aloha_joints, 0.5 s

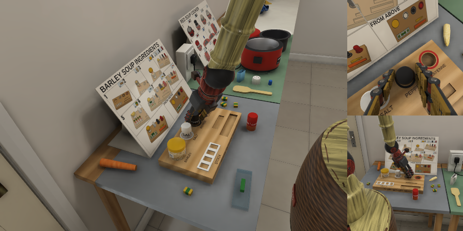R joints 17 13 47 102 -128 15 -29, 548 -217 61, 37 -33 -87, -66 -75 0, 46. Torso joints 259. Camera 343 437 618, 32 -72 -62, -94 -34 -9
[0.297, 0.219, 0.828, 1.780, -2.242, 0.266, -0.506, 0.35, 0.259]

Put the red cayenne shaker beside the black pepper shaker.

[0.295, 0.213, 0.746, 1.845, -2.172, 0.252, -0.578, 0.39, 0.259]
